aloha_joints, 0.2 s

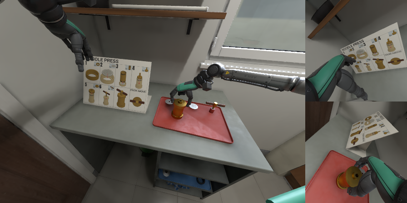R joints 121 67 -118 97 -64 48 148, 547 -267 103, 0 0 -100, 63 77 0, 65, tips 15 5 124, 24 85 125, 7 85 125, -10 43 56, -22 42 51. L joints 103 36 -60 91 63 -98 46, 589 138 317, 0 0 -100, -100 0 0, 96, tips 15 12 123, 21 -106 124, 4 -106 125, -13 -107 122, -28 -104 102. Torso joints 210. Base. Camera 161 -19 450, 76 -18 -63, -21 -98 3
[1.803, 0.620, -1.051, 1.580, 1.105, -1.715, 0.803, 1.00, 0.015, 0.012, 0.123, 0.021, -0.106, 0.124, 0.004, -0.106, 0.125, -0.013, -0.107, 0.122, -0.028, -0.104, 0.102, 2.114, 1.172, -2.058, 1.692, -1.111, 0.839, 2.582, 0.68, 0.015, 0.005, 0.124, 0.024, 0.085, 0.125, 0.007, 0.085, 0.125, -0.010, 0.043, 0.056, -0.022, 0.042, 0.051, 0.210, 0.000, 0.000, 0.000]

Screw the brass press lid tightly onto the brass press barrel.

[1.802, 0.620, -1.051, 1.579, 1.105, -1.714, 0.802, 1.00, 0.015, 0.012, 0.123, 0.021, -0.106, 0.124, 0.004, -0.106, 0.125, -0.013, -0.107, 0.122, -0.028, -0.104, 0.102, 2.063, 1.143, -2.006, 1.619, -1.000, 0.918, 2.359, 0.73, 0.015, 0.001, 0.124, 0.024, 0.090, 0.125, 0.007, 0.089, 0.125, -0.010, 0.042, 0.057, -0.022, 0.041, 0.052, 0.211, 0.000, 0.000, 0.000]
